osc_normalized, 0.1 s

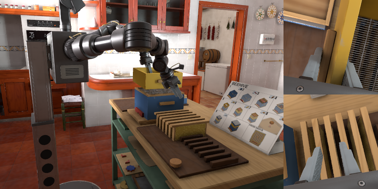R 544 -458 214, 54 -7 -84, -12 -99 0, 31. L 607 -32 281, 34 0 -94, -12 -99 -4, 31. Base. Camera -128 -1323 470, 45 86 -23, 89 -46 1

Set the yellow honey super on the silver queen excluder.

[0.000, 0.000, 0.000, 0.000, 0.000, 0.000, 0.43, 0.005, -0.037, -0.001, 0.000, 0.000, 0.000, 1.00, 0.000, 0.000, 0.000]
